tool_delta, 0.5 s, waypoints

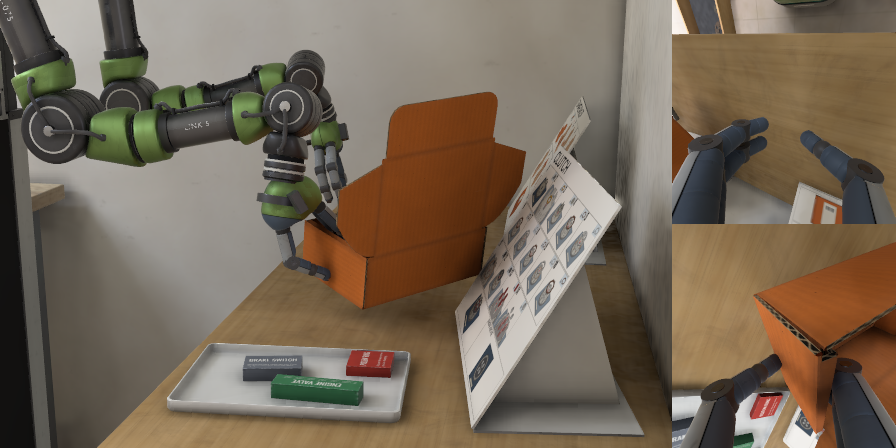R -13 390 1378, 48 88 6, 81 -46 36, 6, tips 0 -10 143, 12 10 146, -12 15 147. L 0 372 1817, 18 89 -42, 27 36 89, 35, tips 0 27 145, 12 -25 147, -12 -26 147. Base. Camera 1367, 0 23 97, 100 1 0

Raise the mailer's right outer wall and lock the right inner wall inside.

R453490506494491567494t500505498i500497499m500491496 L503499499500500499499t500500500m500500500 B500500500
